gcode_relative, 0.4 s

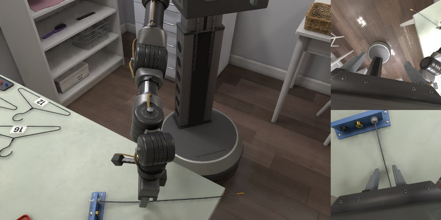R 672 -488 32, -5 -18 -98, -97 24 0, 36. L 454 -55 456, 0 0 -100, 0 -100 0, 110. Camera 1094 -552 748, -70 21 -68, 29 96 0

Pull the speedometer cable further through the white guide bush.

T1 G91 G1 X0.2 Y-0.1 Z-6.3 A0.0 B0.0 C0.5 S23.6
